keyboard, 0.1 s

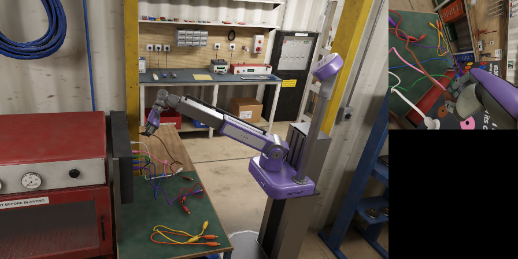R -210 784 1475, -58 82 -1, 28 18 -94, 14, tips 15 32 121, 25 62 123, 6 61 123, -8 29 64, -17 31 57. Base. Camera 1157, 3 45 89, 100 -8 0

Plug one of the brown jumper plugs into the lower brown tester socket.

> a12 f19 s3 i1 x14
